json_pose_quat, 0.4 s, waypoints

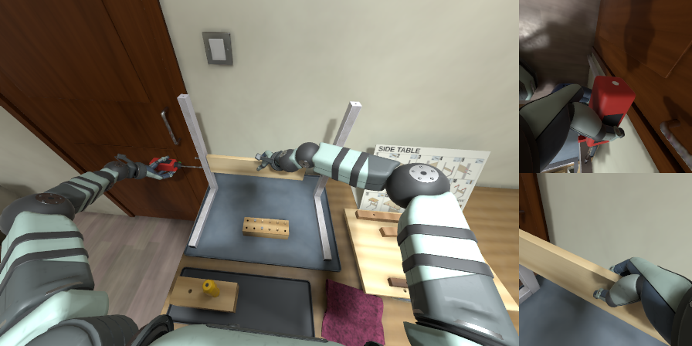R 618 59 198, 2 56 -83, 100 -3 0, 9, tips 11 30 104, 20 51 107, 2 52 108, -10 52 103. L 646 467 149, 88 -48 -3, 8 8 99, 35, tips 11 -10 106, 22 -55 107, 3 -60 105, -11 -61 102. Base. Head 6 48. Camera 135 10 700, 66 6 -74, 10 -100 0
{"right": {"position": [0.618, 0.059, 0.198], "rotation": [0.204, -0.685, -0.668, -0.210], "gripper": 0.009, "thumb": [0.011, 0.030, 0.104], "index": [0.020, 0.051, 0.107], "middle": [0.002, 0.052, 0.108], "ring": [-0.010, 0.052, 0.103]}, "left": {"position": [0.646, 0.467, 0.149], "rotation": [0.617, 0.598, 0.397, 0.322], "gripper": 0.035, "thumb": [0.011, -0.010, 0.106], "index": [0.022, -0.055, 0.107], "middle": [0.003, -0.060, 0.105], "ring": [-0.011, -0.061, 0.102]}, "base": [0.000, 0.000, 0.000], "head": [0.097, 0.835]}

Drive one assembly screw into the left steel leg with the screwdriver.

{"right": {"position": [0.616, 0.065, 0.200], "rotation": [0.205, -0.683, -0.668, -0.211], "gripper": 0.000, "thumb": [0.020, 0.077, 0.065], "index": [0.014, 0.019, 0.088], "middle": [0.004, 0.036, 0.101], "ring": [-0.009, 0.045, 0.101]}, "left": {"position": [0.646, 0.457, 0.152], "rotation": [0.618, 0.599, 0.396, 0.321], "gripper": 0.020, "thumb": [0.011, -0.029, 0.104], "index": [0.019, -0.041, 0.104], "middle": [0.003, -0.056, 0.103], "ring": [-0.011, -0.054, 0.100]}}
